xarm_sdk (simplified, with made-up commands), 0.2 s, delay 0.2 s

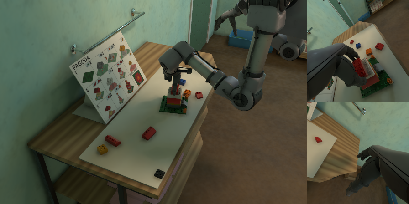R 401 -303 993, 1 -10 -100, 100 1 1, 96, tips 15 -12 123, 26 105 124, 5 106 125, -16 106 122, -40 102 103. L 380 190 869, -2 -1 -100, -49 87 1, 62, tips 15 -9 124, 24 -86 125, 5 -86 124, -12 -43 55, -28 -40 51. Base. Camera -239 1089 1583, 52 -62 -59, -77 -64 0
right.set_servo_cartesian([400.9, -303.5, 992.6, 179.6, 5.6, 90.6])
right.set_gripper_position(850)
right.move_thumb(15.0, -12.1, 123.0)
right.move_index(25.9, 105.5, 124.4)
right.move_middle(5.0, 106.4, 125.3)
right.move_ring(-16.1, 106.2, 121.7)
right.move_little(-39.7, 102.0, 103.2)
left.set_servo_cartesian([379.6, 189.9, 869.2, 179.6, -1.3, -150.4])
left.set_gripper_position(548)
left.move_thumb(15.3, -9.2, 124.0)
left.move_index(24.1, -86.2, 125.4)
left.move_middle(5.0, -86.1, 124.4)
left.move_ring(-11.8, -43.2, 55.3)
left.move_little(-27.6, -39.7, 50.9)
base.move(0.0, 0.0, 0.0)

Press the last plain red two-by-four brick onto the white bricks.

right.set_servo_cartesian([400.8, -303.2, 992.5, 179.6, 5.6, 90.6])
right.move_thumb(15.0, -12.0, 123.1)
right.move_index(25.9, 105.4, 124.4)
right.move_ring(-16.1, 106.2, 121.8)
left.set_servo_cartesian([380.5, 190.9, 883.8, 179.6, -1.3, -150.1])
left.set_gripper_position(712)
left.move_thumb(15.3, 1.1, 124.1)
left.move_index(25.2, -96.1, 125.2)
left.move_middle(5.0, -96.9, 124.9)
left.move_ring(-11.8, -41.7, 60.4)
left.move_little(-27.1, -38.2, 55.3)
base.move(0.0, 0.1, 0.0)
